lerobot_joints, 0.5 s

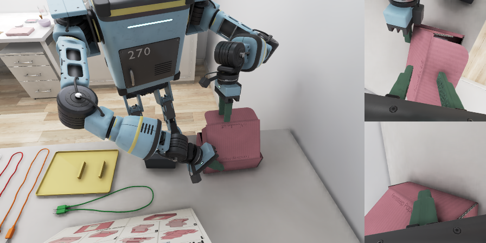R joints 92 15 -109 72 92 -14 67, 583 58 67, 35 69 -63, -7 -66 -75, 0. L joints 85 34 -65 114 64 -97 -38, 478 120 222, 29 -10 -95, -90 30 -31, 44. Torso joints 482. Base. Camera 816 -231 693, -59 32 -74, 46 89 1
{"right_j1.pos": 92.2, "right_j2.pos": 15.0, "right_j3.pos": -109.4, "right_j4.pos": 72.0, "right_j5.pos": 92.2, "right_j6.pos": -13.9, "right_j7.pos": 66.7, "right_grip.pos": 0, "left_j1.pos": 85.0, "left_j2.pos": 34.1, "left_j3.pos": -65.3, "left_j4.pos": 114.0, "left_j5.pos": 63.8, "left_j6.pos": -97.5, "left_j7.pos": -37.6, "left_grip.pos": 40, "t1.pos": 481.5, "forward.pos": 0.0, "left.pos": 0.0, "turn_left.pos": 0.0}

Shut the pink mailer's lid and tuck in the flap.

{"right_j1.pos": 92.2, "right_j2.pos": 15.0, "right_j3.pos": -109.3, "right_j4.pos": 71.9, "right_j5.pos": 92.4, "right_j6.pos": -14.0, "right_j7.pos": 66.3, "right_grip.pos": 0, "left_j1.pos": 78.1, "left_j2.pos": 37.0, "left_j3.pos": -68.7, "left_j4.pos": 117.2, "left_j5.pos": 52.3, "left_j6.pos": -88.9, "left_j7.pos": -36.5, "left_grip.pos": 40, "t1.pos": 481.5, "forward.pos": 0.0, "left.pos": 0.0, "turn_left.pos": 0.0}
